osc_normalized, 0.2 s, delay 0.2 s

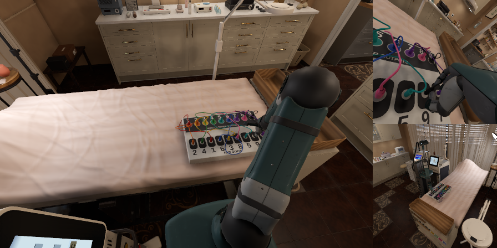R 478 -341 86, 0 0 -100, 76 -65 0, 9, tips 18 29 106, 18 64 108, 6 44 75. Base. Head -12 49. Camera 16 156 798, 64 -14 -75, -21 -98 0

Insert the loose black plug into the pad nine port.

[0.000, 0.001, 0.005, 0.000, 0.000, 0.000, 0.98, 0.000, 0.000, 0.000, -0.002, -0.020, 0.001, 0.000, 0.000, 0.000, 0.000, 0.000, 0.000, 0.000, 0.000]
